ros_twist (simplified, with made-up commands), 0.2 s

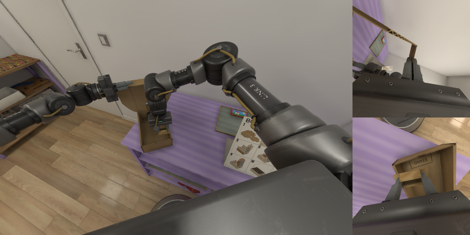R 501 -38 132, 0 -1 -100, 7 100 -1, 49. L 649 68 351, 19 -98 -3, 20 1 98, 2. Base. Head -15 50. Camera 124 -19 678, 62 -17 -77, -26 -97 0

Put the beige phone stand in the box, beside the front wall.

right_twist: {linear: {x: -0.039, y: 0.135, z: -0.155}, angular: {x: 0.01, y: 0.01, z: 0.26}}
right_gripper: {position: 0.039}
left_twist: {linear: {x: 0.007, y: 0.000, z: 0.033}, angular: {x: -0.03, y: 0.77, z: -0.03}}
left_gripper: {position: 0.000}
cmd_vel: {linear: {x: 0.000, y: 0.000}, angular: {z: 0.00}}
head: {pan: 0.00, tilt: 0.00}
